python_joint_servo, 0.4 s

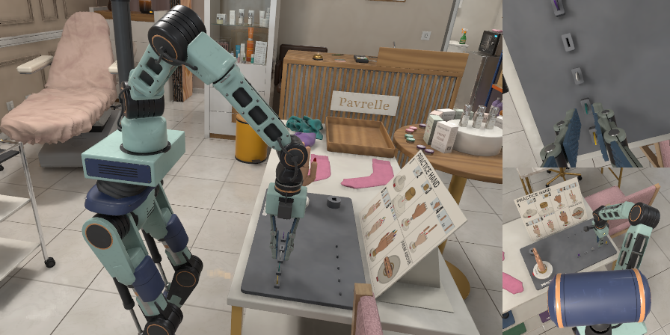R joints 54 51 41 105 -49 43 -75, 475 -191 81, 0 -1 -100, 100 0 0, 19. Torso joints 402. Base. Camera 497 -1003 693, -13 90 -42, 99 16 5
arm.servo_j([0.944, 0.892, 0.715, 1.840, -0.860, 0.749, -1.316])
arm.gripper.move(0.019)
torso.move(0.402)
base.move(0.000, 0.000, 0.000)

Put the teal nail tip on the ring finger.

arm.servo_j([0.916, 0.937, 0.669, 1.835, -0.898, 0.702, -1.290])
